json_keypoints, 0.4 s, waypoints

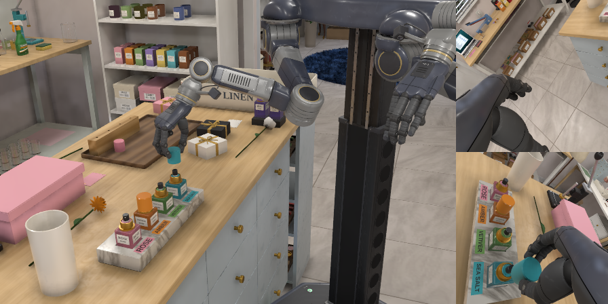R 530 -190 169, 2 0 -100, 100 -6 2, 29, tips 15 24 124, 24 68 125, 5 69 125, -10 43 56, -22 42 51. L 356 401 349, 0 0 -100, -100 0 0, 96, tips 15 12 123, 21 -106 124, 4 -106 125, -13 -107 122, -28 -104 102. Base. Camera 1259 902 737, -59 -70 -40, -75 66 -3
{"right": {"points": [528.1, -190.1, 288.9, 505.8, -188.6, 168.5, 554.9, -191.7, 169.4], "thumb": [14.5, 24.4, 124.0], "index": [24.3, 68.5, 125.4], "middle": [5.2, 68.7, 125.1], "ring": [-10.0, 43.1, 55.9], "little": [-21.8, 41.6, 50.9]}, "left": {"points": [356.2, 401.5, 469.1, 297.9, 401.3, 349.2, 413.9, 401.3, 348.9], "thumb": [15.1, 12.0, 123.1], "index": [21.1, -105.7, 124.2], "middle": [4.0, -106.2, 125.3], "ring": [-12.5, -106.9, 121.5], "little": [-28.1, -104.4, 102.2]}, "base": [0.0, 0.0, 0.000]}

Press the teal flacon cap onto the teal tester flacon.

{"right": {"points": [536.0, -177.4, 263.6, 521.0, -176.4, 143.3, 555.2, -178.3, 143.9], "thumb": [19.0, 57.9, 111.0], "index": [21.0, 49.8, 119.5], "middle": [5.1, 50.9, 118.2], "ring": [-10.1, 43.3, 55.8], "little": [-20.9, 40.9, 51.7]}, "left": {"points": [356.1, 401.3, 469.4, 297.8, 401.0, 349.6, 413.8, 401.0, 349.3]}}
